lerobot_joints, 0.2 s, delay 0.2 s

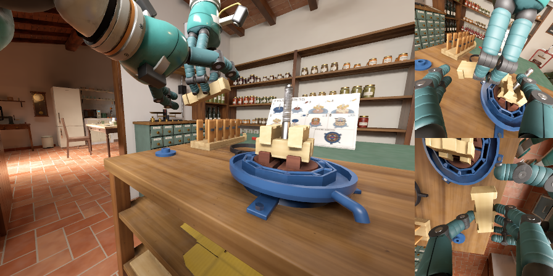R joints 132 55 -81 89 -67 97 103, 509 -98 209, -1 -1 -100, -77 63 0, 31, tips 0 -23 145, 12 25 146, -12 25 147. L joints 73 33 -40 135 -164 74 -27, 486 -79 203, 71 -66 -22, -60 -74 29, 119, tips 0 68 146, 12 -67 146, -12 -68 146. Torso joints 403. Base. Head -14 8. Camera 188 -22 150, 96 -24 -14, -24 -97 0
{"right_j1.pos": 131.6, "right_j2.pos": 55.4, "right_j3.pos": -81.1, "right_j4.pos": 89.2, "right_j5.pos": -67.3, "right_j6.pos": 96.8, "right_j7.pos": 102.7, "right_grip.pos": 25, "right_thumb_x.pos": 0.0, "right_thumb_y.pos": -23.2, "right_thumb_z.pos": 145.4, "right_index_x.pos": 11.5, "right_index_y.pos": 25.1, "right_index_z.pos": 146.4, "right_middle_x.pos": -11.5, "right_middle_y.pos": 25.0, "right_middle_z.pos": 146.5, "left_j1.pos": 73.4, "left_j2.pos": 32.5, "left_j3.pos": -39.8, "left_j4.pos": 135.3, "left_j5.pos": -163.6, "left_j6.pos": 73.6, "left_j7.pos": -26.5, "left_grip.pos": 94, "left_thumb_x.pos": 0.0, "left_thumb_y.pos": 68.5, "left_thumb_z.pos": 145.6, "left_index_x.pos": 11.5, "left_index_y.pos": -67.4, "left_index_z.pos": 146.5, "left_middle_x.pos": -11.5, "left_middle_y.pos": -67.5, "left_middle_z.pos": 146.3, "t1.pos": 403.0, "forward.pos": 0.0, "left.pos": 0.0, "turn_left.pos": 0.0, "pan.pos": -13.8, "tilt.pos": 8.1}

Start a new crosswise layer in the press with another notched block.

{"right_j1.pos": 132.2, "right_j2.pos": 54.7, "right_j3.pos": -80.7, "right_j4.pos": 90.3, "right_j5.pos": -66.2, "right_j6.pos": 96.9, "right_j7.pos": 104.9, "right_grip.pos": 13, "right_thumb_x.pos": 0.0, "right_thumb_y.pos": -13.0, "right_thumb_z.pos": 142.3, "right_index_x.pos": 11.5, "right_index_y.pos": 16.5, "right_index_z.pos": 144.3, "right_middle_x.pos": -11.5, "right_middle_y.pos": 17.0, "right_middle_z.pos": 144.5, "left_j1.pos": 73.4, "left_j2.pos": 32.5, "left_j3.pos": -39.8, "left_j4.pos": 135.2, "left_j5.pos": -163.6, "left_j6.pos": 73.6, "left_j7.pos": -26.5, "left_grip.pos": 94, "left_thumb_x.pos": 0.0, "left_thumb_y.pos": 68.4, "left_thumb_z.pos": 145.7, "left_index_x.pos": 11.5, "left_index_y.pos": -67.9, "left_index_z.pos": 146.5, "left_middle_x.pos": -11.5, "left_middle_y.pos": -67.5, "left_middle_z.pos": 146.4, "t1.pos": 403.0, "forward.pos": 0.0, "left.pos": 0.0, "turn_left.pos": 0.0, "pan.pos": -13.8, "tilt.pos": 8.1}
